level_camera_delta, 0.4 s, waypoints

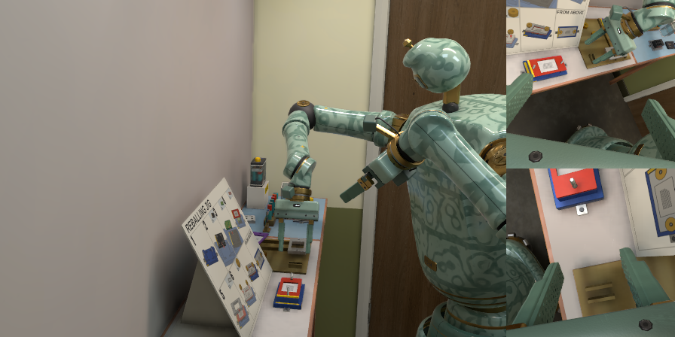R 114 524 1393, -6 92 -38, -99 0 15, 58. L 229 282 1135, -40 60 69, 66 -34 68, 110. Camera 1307, 0 22 98, 100 -2 0

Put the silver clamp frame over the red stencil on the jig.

R520507642501499499500 L500500500500500500500
